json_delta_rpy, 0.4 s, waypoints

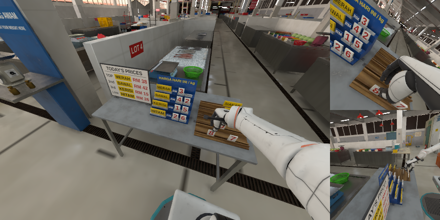R 545 47 96, 10 2 -100, 100 2 10, 20, tips 21 46 176, 34 87 178, 9 87 178, -14 57 94, -30 56 84. Base. Head 20 42. Camera 19 185 637, 70 26 -66, 34 -94 0

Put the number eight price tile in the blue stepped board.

{"arm": {"position": {"x": -0.6, "y": 0.4, "z": -32.5}, "rotation": {"roll": -0.5, "pitch": 0.7, "yaw": -0.6}, "thumb": {"thumb_x": 0.0, "thumb_y": 1.0, "thumb_z": 0.0}, "index": {"index_x": 0.2, "index_y": -0.8, "index_z": 0.0}, "middle": {"middle_x": 0.0, "middle_y": -0.5, "middle_z": -0.1}, "ring": {"ring_x": -0.3, "ring_y": 0.2, "ring_z": -0.3}, "little": {"little_x": 0.3, "little_y": 0.3, "little_z": -0.4}}, "base": {"forward": 0.0, "left": 0.1, "turn_left": 0.0}, "head": {"pan": -0.2, "tilt": 0.0}}
